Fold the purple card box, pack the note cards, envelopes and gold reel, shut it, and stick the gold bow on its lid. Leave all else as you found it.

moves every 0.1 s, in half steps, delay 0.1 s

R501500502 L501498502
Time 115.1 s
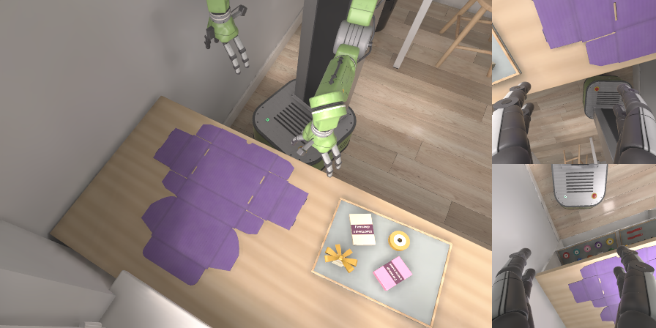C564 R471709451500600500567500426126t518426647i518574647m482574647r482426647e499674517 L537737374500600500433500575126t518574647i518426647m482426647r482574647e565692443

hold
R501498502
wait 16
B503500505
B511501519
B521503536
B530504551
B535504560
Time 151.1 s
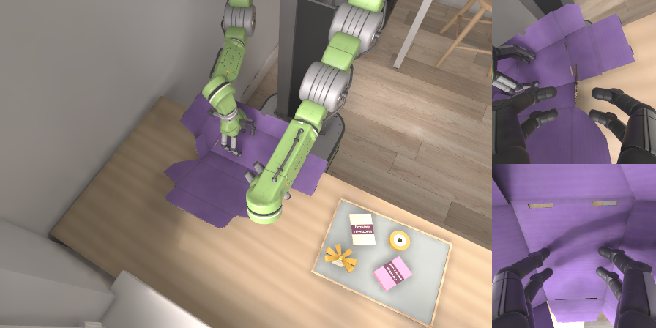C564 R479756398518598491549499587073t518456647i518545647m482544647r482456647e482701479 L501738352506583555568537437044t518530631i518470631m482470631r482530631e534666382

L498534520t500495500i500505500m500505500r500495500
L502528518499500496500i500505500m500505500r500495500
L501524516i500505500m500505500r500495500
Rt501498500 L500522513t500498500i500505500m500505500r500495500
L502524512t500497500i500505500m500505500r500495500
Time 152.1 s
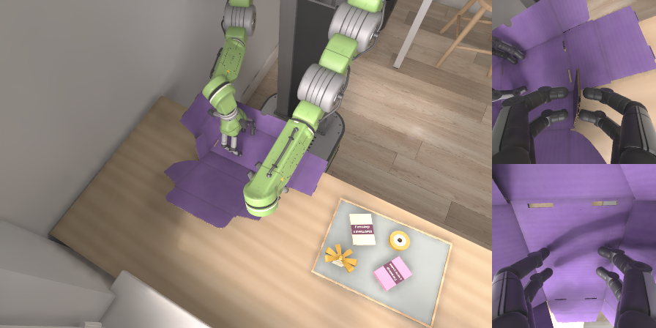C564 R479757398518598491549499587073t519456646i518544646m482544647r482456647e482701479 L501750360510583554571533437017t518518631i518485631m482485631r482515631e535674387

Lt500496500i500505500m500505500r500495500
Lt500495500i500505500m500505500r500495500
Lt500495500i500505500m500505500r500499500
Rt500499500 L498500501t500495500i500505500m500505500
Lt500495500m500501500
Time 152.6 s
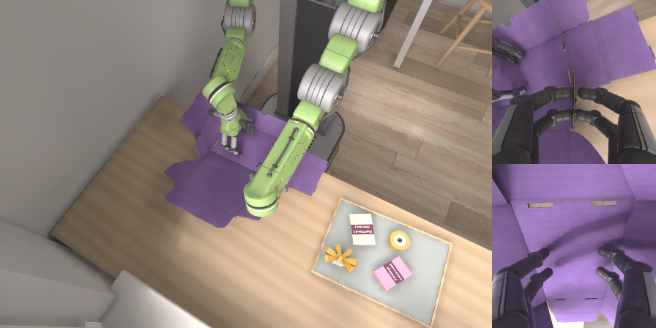C564 R479757398518598491549499587073t519456646i518544646m482544647r482456647e482701479 L501750360510583554571533437003t518511631i518492631m482492631r482509631e535674387

Lt500499498i500502498m500503498r500496498
Lt500493494i500512492m500512492r500486492
Lt500488490i500520485m500520485r500478485
Lt500485489i500523482m500523482r500476482
L499498503491494497500
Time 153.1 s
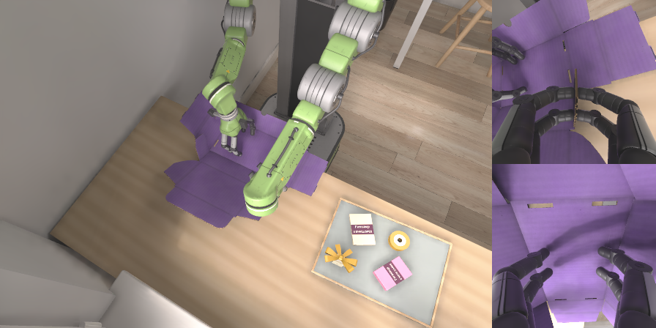C564 R479757398518598491549499587073t518456646i518544646m482544647r482456647e482701479 L501750360510583554571533437000t518509630i518495630m482494630r482509630e535674387

Rt501500501 L499496509477488495500
Ri500488502 L499494515470486493500
L499494517468484492500
L499496515470482491500
Ri500488501 L499496515470482493500
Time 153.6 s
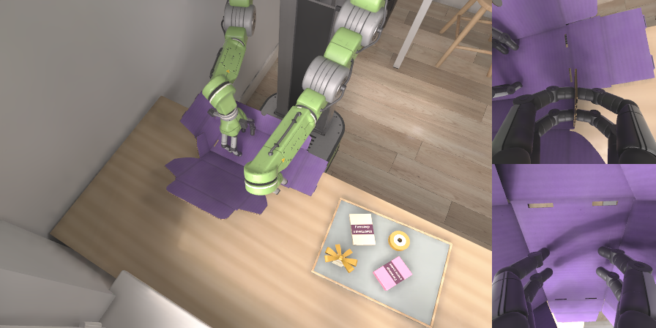C564 R479756398518598491549499587073t518456647i518544647m482544647r482456647e482701479 L501749362509592537578517440000t518508630i518494630m482494631r482508631e540681400

L499498515470480493500
L499498515470480493500
L499500515471478495500
L499500515472478497500
L499502515472478497500
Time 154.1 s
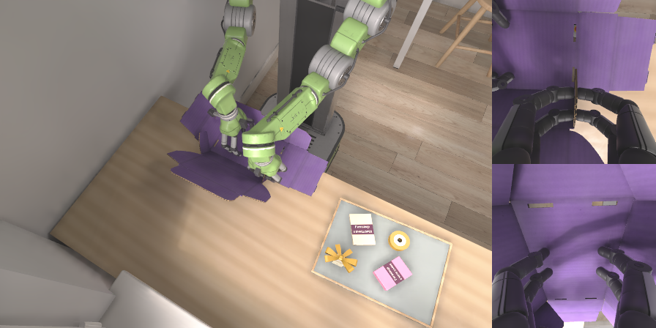C564 R479756398518598491549499587073t518456647i518544647m482544647r482456647e482701479 L500749365509599514588498452000t518508630i518494630m482494631r482508631e546688416

L498502513474476498500
L499504509480482498500
L499506504489490499500
Ri500488501
R497526505497500499500 L502506499
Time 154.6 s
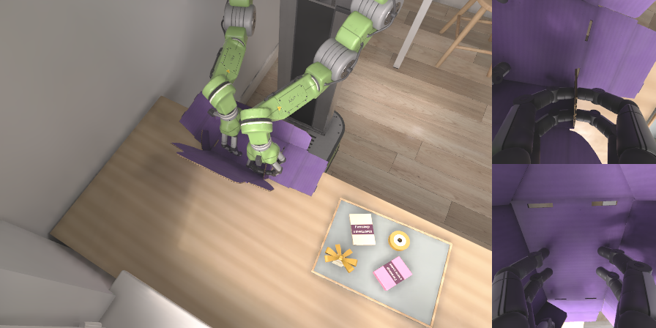C564 R479756398518598491549499587073t518455647i518544646m482544647r482456647e482701479 L500749368510599492595488472000t518508630i518494630m482494631r482508631e551692424

Rt501501501
hold
Rt501502500
hold
Rt501500500i500490501m500502500r500498500 Lt501487490m500523480r500476481
R497492505t500494500i500497502m500507500r500492500
R498444507497502499500t500486500i500504503m500513500r500487500
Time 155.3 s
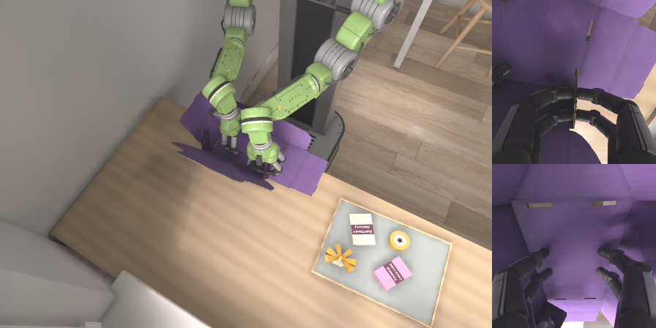C564 R479756398518598491548499588073t519455647i518544646m482544647r482456647e482701479 L500749368510599492595488472000t518508630i518494630m482494631r482508631e551692424

R491404516493504504500t500482500i500519501m500516500r500484500
R478396535491508511500t500485500i500523499m500515500r500485500
R465410554491512516500t500490499i500517497
R454422564490514520500t500496500i500509498
R442448572495516523500
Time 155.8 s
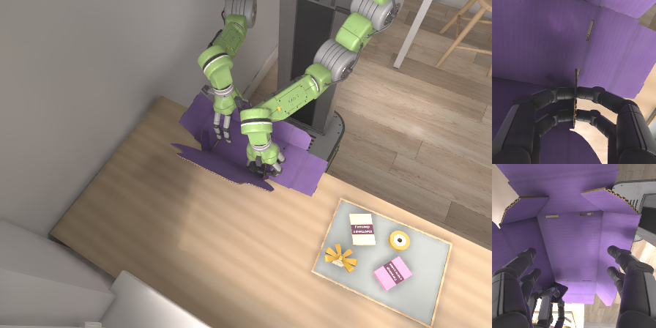C564 R475738404512598485552506585109t519435647i518560648m482563647r482437647e483697487 L500749368510599492595488472000t519508630i518494630m482494630r482508631e551692424

R431474578499520523500t500501500
R426490582503522527500
R424496582505522528500
R424512580507520527500e529490554 Le500504500
R424532574508518529500
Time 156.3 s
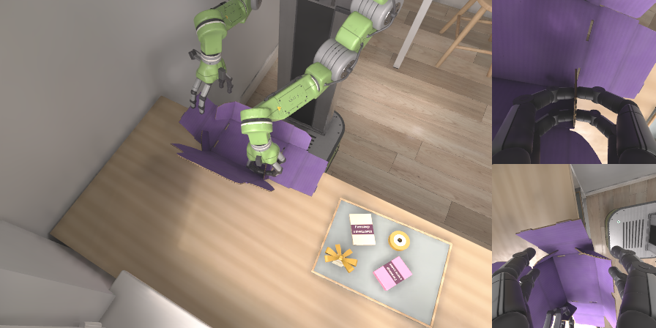C564 R455728426485597482564523573115t519434647i518565647m482565647r482434647e489694505 L500749368510599492595488472000t519508630i518494630m482494630r482508631e551692424

R434554562510516528500
R448576551508514525500 Lt499487491
R473588532503508516500
R503592509496504506500
R536566488489498491500
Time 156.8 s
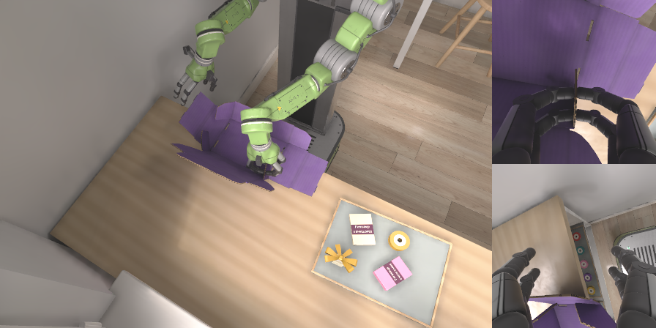C564 R439744441464593491567532567115t519434647i518565647m482565647r482434647e496696515 L500749368510599492595488472000t519508630i518494630m482494630r482508631e551692424

R562526471483494480500
R567500467481490475500r500501500
R556488471484490476500
R542480475487492479500 L503506508493502504500
R535480480490492482500 L506510513484500510500
